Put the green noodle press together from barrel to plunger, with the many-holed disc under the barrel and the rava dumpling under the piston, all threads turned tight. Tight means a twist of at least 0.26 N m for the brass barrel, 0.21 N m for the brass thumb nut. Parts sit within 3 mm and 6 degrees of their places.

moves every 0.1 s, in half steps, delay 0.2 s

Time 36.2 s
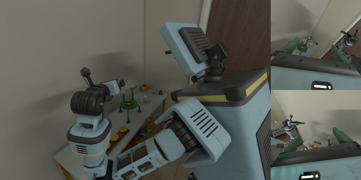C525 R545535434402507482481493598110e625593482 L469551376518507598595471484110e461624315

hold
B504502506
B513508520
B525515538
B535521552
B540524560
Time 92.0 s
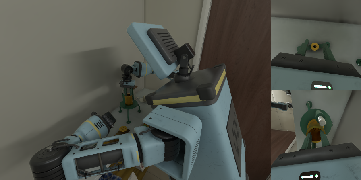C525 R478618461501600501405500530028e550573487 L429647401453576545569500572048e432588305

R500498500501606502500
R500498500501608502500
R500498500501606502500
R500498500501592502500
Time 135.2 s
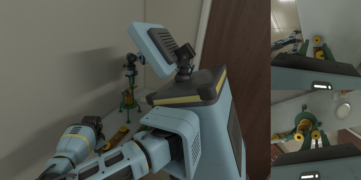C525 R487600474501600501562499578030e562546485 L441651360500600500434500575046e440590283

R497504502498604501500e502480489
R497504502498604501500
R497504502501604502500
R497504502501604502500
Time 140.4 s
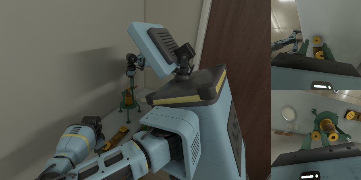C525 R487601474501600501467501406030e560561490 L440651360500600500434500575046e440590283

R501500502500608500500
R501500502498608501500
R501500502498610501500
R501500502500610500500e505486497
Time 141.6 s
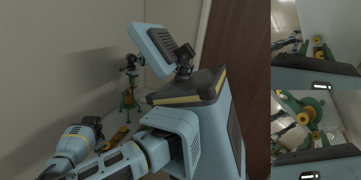C525 R486601474501600501452500588030e562554488 L440651360500600500434500575046e440590283

R503498501500610500500
R503498501500610500500
R503498501500608500500
R502498499500608500500
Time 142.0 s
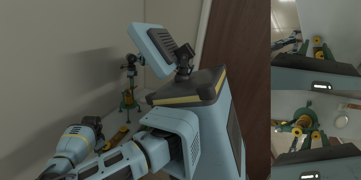C525 R486601474501600501540499592030e562549487 L440651360500600500434500575046e440590283

R502498499500608500500
R502498499500608500500e502476489
R502498499500610500500
R502496499501610502500
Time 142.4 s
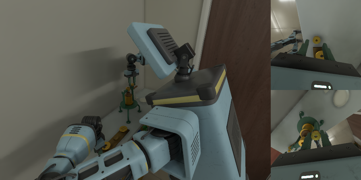C525 R487601474501600501593499536030e563546485 L440651360500600500434500575046e440590283

R502496499499608503500
R499496498499608503500
R499496498498608501500e502476484
R499496498498602501500
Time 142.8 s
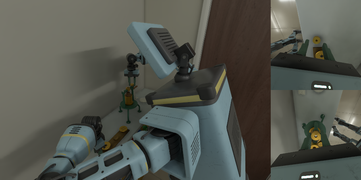C525 R487601474501600501590500457030e563542483 L440651360500600500434500575046e440590283

R499496498501564502500
R499496498501524502500
hold
hold
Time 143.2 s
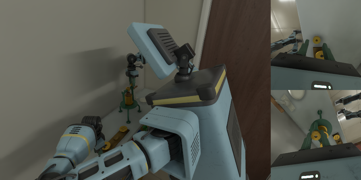C525 R487601474501600501560500420030e563539481 L440651360500600500434500575046e440590283

R499496498500486500510
R499496498500466500507
R500498500500434500500
R501502502500406500500
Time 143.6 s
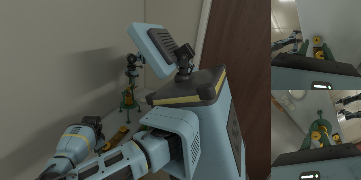C525 R487600474501600501568500427037e563539481 L440651360500600500434500575046e440590283

R501502502502392499500
R501502502502388499500e499516510
R500502500500388500500
R500500500500388500500
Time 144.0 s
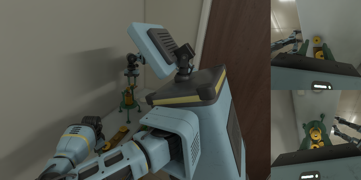C525 R487601474501600501600499493037e563544484 L440651360500600500434500575046e440590283

R500502500500388500500
R500500500500388500500
R500500500502388499500e499514506
R500500500502388499500
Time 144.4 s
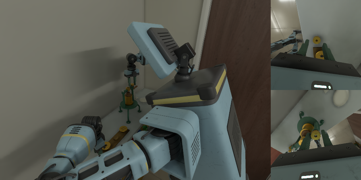C525 R487601474500600501579499561037e563547486 L440651360500600500434500575046e440590283

R500498500500388500500
R500500500500388500500
R500502500500388500500e496514505
R500500500500388500500
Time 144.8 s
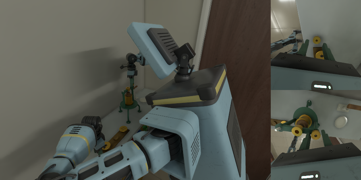C525 R487601474500600501509499600037e562551488 L440651360500600500434500575046e440590283

R500500500500388500500
R500500500502388499500e497510502
R501500502502388499500
R500498500500388500500
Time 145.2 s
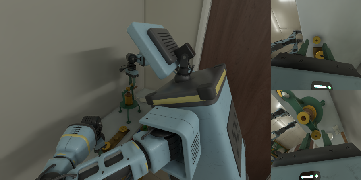C525 R487601474500600501425500566037e562555489 L440651360500600500434500575046e440590283

R500500500499390498500
R500502500502390499500e497510502
R500502500500388500500
R502500499500388500500
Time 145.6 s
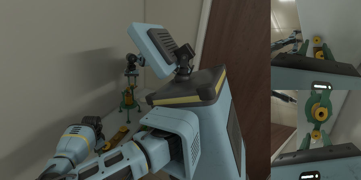C525 R487601474501600501400501491037e561558490 L440651360500600500434500575046e440590283

R500500500500388500500
R500498500502388499500e496508501
R500500500502388499500
R500500500502396499500
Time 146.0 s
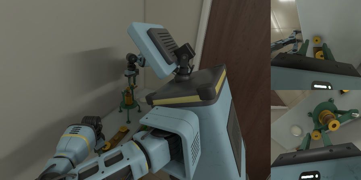C525 R487601474500600501440501420037e560561490 L440651360500600500434500575046e440590283

R500502500499434498500e498504501
hold
R500500500500496500500
R500500500500500500493
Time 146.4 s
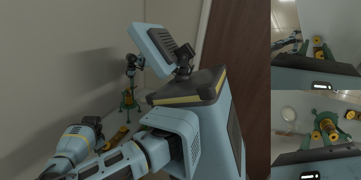C525 R487601474501600501485501401037e560561490 L440651360500600500434500575046e440589283

hold
R500500500500500500493
hold
R500500500500508500500
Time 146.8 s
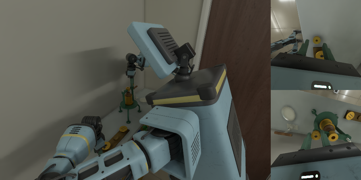C525 R487601474501600501486501401030e560561490 L440651360500600500434500575046e440590283

R500500500500544500493
R500500500500582500504
R501500502500602500500
R501500502500606500500e505484497
